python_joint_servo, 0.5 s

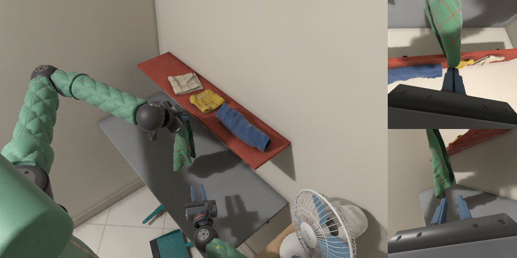R joints 66 31 -105 122 -44 -34 -74, 580 182 168, 44 89 -5, 90 -45 0, 25. L joints 79 72 -74 143 39 -93 60, 636 346 392, 76 25 -61, -5 95 32, 2. Torso joints 747. Base. Camera 208 -330 1164, 39 57 -72, 82 -57 0
right.servo_j([1.158, 0.548, -1.832, 2.136, -0.770, -0.595, -1.299])
right.gripper.move(0.025)
left.servo_j([1.377, 1.261, -1.287, 2.496, 0.686, -1.615, 1.054])
left.gripper.move(0.002)
torso.move(0.747)
base.move(0.000, 0.000, 0.000)

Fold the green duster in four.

right.servo_j([1.145, 0.453, -1.840, 2.145, -0.643, -0.849, -1.415])
left.servo_j([1.390, 1.226, -1.317, 2.496, 0.640, -1.698, 0.996])
left.gripper.move(0.003)
torso.move(0.748)
